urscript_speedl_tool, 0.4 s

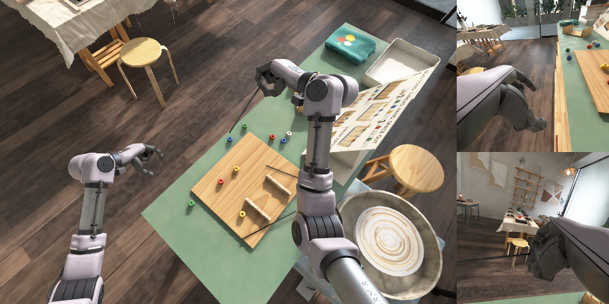R 91 500 449, -55 82 18, -34 -41 84, 0, tips 15 40 107, 21 51 109, 5 44 66, -12 42 59, -27 39 53. L -269 740 302, 45 88 -11, -24 0 -97, 40, tips 15 -9 124, 24 -84 126, 5 -44 75, -11 -40 67, -27 -37 60. Base. Head 0 65. Camera 806, 0 90 43, 100 0 0

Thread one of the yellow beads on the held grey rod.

speedl(in_tool([0.043, 0.156, -0.014, -0.02, 0.29, -0.34]), a=5) # right
rq_move(255) # right
set_thumb([0.000, 0.000, 0.000]) # right
set_index([0.000, 0.000, 0.000]) # right
set_middle([0.000, 0.000, 0.000]) # right
set_ring([0.000, 0.000, 0.000]) # right
set_little([0.000, 0.000, 0.000]) # right
speedl(in_tool([0.000, 0.000, 0.000, 0.00, 0.00, 0.00]), a=5) # left
rq_move(151) # left
set_thumb([0.000, 0.000, 0.000]) # left
set_index([0.000, 0.000, 0.000]) # left
set_middle([0.000, 0.000, 0.000]) # left
set_ring([0.000, 0.000, 0.000]) # left
set_little([0.000, 0.000, 0.000]) # left
set_base([0.000, 0.000, 0.000])
set_head([0.00, 0.00])
